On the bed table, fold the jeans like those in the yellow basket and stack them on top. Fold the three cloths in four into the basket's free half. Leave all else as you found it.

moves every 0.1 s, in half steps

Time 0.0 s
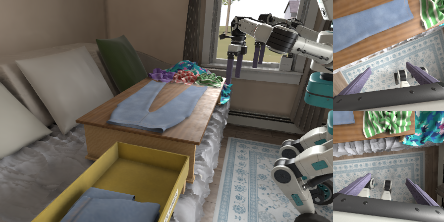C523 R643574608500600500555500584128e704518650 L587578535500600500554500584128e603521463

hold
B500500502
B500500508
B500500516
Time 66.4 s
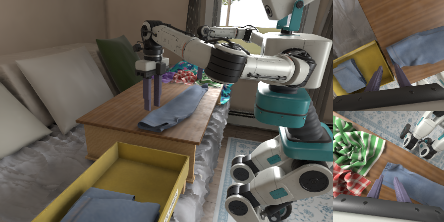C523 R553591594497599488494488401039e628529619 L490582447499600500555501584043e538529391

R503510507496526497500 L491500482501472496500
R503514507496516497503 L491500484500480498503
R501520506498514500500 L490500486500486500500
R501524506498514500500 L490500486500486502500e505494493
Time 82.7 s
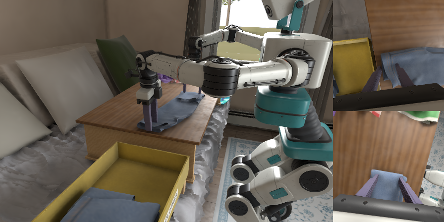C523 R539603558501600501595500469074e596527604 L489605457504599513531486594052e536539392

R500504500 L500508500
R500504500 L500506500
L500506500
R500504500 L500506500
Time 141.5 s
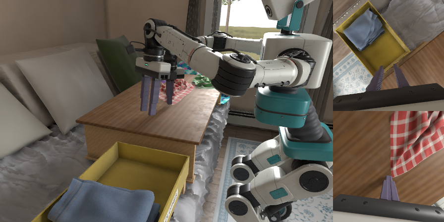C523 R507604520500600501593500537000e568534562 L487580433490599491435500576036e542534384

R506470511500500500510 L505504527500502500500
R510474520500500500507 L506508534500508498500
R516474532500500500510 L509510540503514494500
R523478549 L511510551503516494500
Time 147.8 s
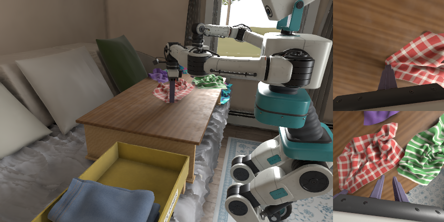C523 R545587585500600499591500541030e614528615 L510608532500600500495500600000e532543460

hold
L502508502
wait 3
L500494502
L502484502
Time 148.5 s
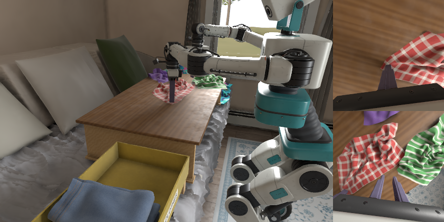C523 R545588585500600499591500541030e614528615 L510607532500600500495500600000e532543460

L502478500
L500480500500498500510
L498486500500486500507
L500490500500474500510
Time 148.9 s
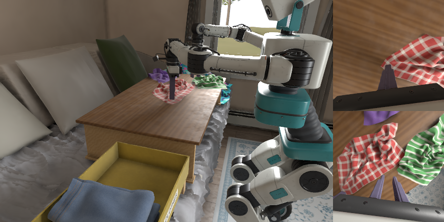C523 R545587585500600499591500541030e614528615 L510603532500600500487500599000e532541461

L500494500500468500500
L500494500500466500515
L500496500500466500500
L500494500500468500505e501492496
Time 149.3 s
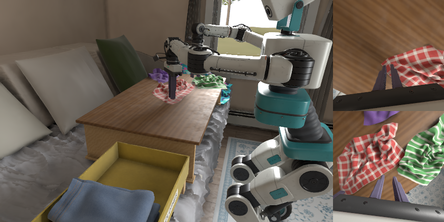C523 R545587585500600499591500541030e614528615 L510602532500600500462500593020e532541461

L500496498500468500500
L500496498500468500505
L500498498500468500500
L500496498500466500505
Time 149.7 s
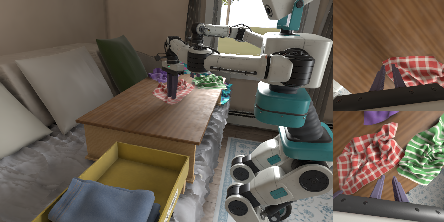C523 R545587585500600499591500541030e614527615 L510601532500600500440500580030e532540460

L500498498500466500500
L500498498500468500505
L500498498500468500500
L500498498500466500505
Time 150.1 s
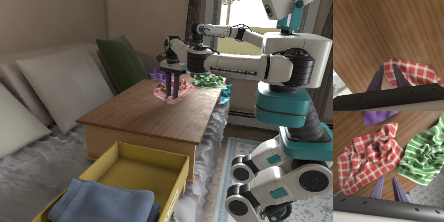C523 R545587585500600499591500541030e614527615 L510600531500600500422500562040e532540460

L500500498500466500500
Re500502500 L500500498500470500500e497494493
L500500498500482500500
hold
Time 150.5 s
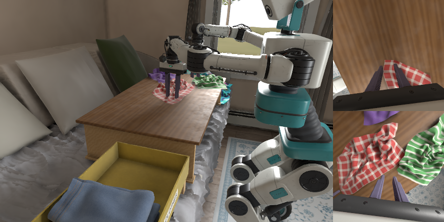C523 R545587585500600499591500541030e614528615 L510600531500600500412500547040e532539459

hold
L495508503500506500500
L491518504500512500500
L489522504500514500500
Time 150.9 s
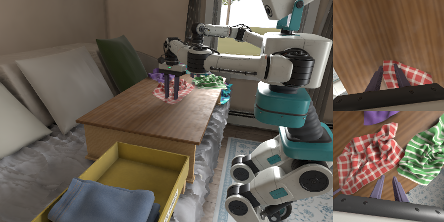C523 R545587585500600499591500541030e614527615 L509603531500600500415500552040e532540460

L489520504500514502500
L489518504502514502500
L491518504502512500500
L493512503500508500500
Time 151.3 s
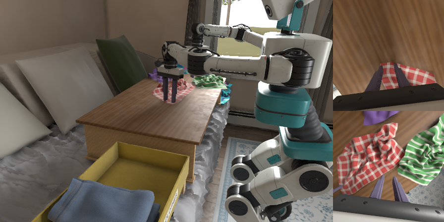C523 R545587585500600499591500541030e614527615 L507607532500600500420500560040e532542461

hold
hold
hold
hold
L500504500
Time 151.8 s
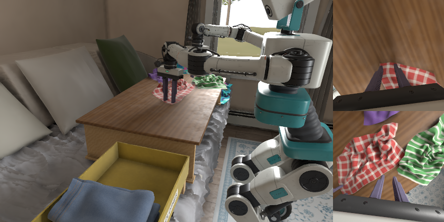C523 R545587585500600499591500541030e614527615 L507607532500600500421499561040e533542461

L500506500
L500508500
L500506500
L498508500
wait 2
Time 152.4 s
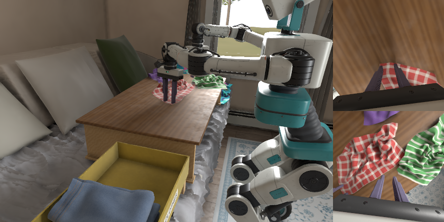C523 R545587585500600499591501541030e614527615 L507608532500600500421500561040e533543462

L500510500500500500496
hold
hold
L498508500500500500497
hold
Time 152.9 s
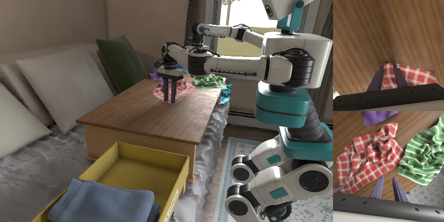C523 R545587585500600499591500541030e614528615 L507608532500600500421500561034e533543462

hold
L500508498500498500497
hold
L498510500500500500500
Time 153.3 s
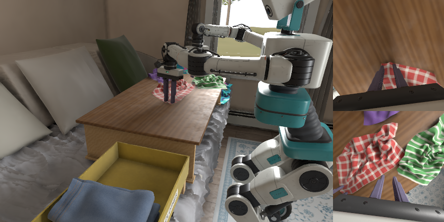C523 R545587585500600499591500541030e614528615 L507608532500600500420500560031e533543461

hold
L500508500500500500495
hold
hold
hold
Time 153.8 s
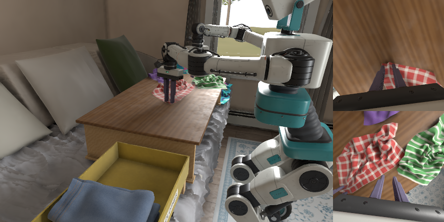C523 R545587585500600499591500541030e614528615 L507608532500600500420500561027e533543462

L498510500500500500496
hold
L500508498500500500497
hold
